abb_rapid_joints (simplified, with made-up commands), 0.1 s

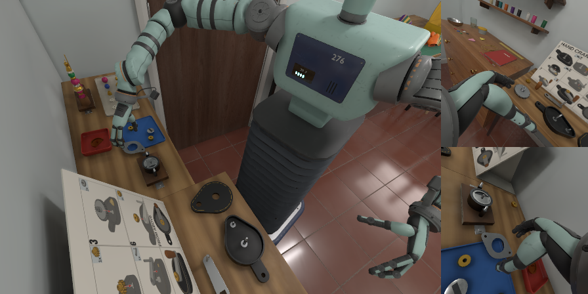R joints 48 78 -59 95 91 -41 16, 522 -356 54, 0 0 -100, 91 41 0, 67, tips 13 0 104, 20 80 105, 5 79 105. L joints -51 83 19 144 1 -31 173, 339 322 154, 54 -71 -45, -72 -67 19, 81, tips 13 10 103, 18 -89 104, 3 -89 105. Torso joints 274. Base. Camera 682 184 601, -50 -42 -76, -71 70 8
T_ROB_R: MoveAbsJ [48.3,78.3,-59.0,95.2,90.8,-40.8,15.9], v10, fine, tool0;
T_ROB_R: g_MoveTo 67.1;
T_ROB_R: Set_thumb [13.1,-0.2,104.1];
T_ROB_R: Set_index [20.2,79.8,105.2];
T_ROB_R: Set_middle [5.2,79.3,105.1];
T_ROB_L: MoveAbsJ [-51.1,83.0,19.4,143.9,1.1,-31.4,172.7], v10, fine, tool0;
T_ROB_L: g_MoveTo 80.6;
T_ROB_L: Set_thumb [12.7,10.3,103.3];
T_ROB_L: Set_index [17.8,-89.0,104.3];
T_ROB_L: Set_middle [3.4,-89.5,105.3];
Set_torso [274.0];
Set_base [0.0,0.0,0.0];

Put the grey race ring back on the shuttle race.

T_ROB_R: MoveAbsJ [46.8,76.3,-58.2,90.8,99.9,-40.3,-0.1], v200, fine, tool0;
T_ROB_R: g_MoveTo 66.7;
T_ROB_R: Set_thumb [13.0,-0.1,104.2];
T_ROB_R: Set_index [20.0,79.5,105.1];
T_ROB_R: Set_middle [5.3,79.1,105.1];
T_ROB_L: MoveAbsJ [-51.2,83.0,19.5,144.0,1.1,-31.4,172.7], v10, fine, tool0;
Set_base [0.0,-0.1,0.0];
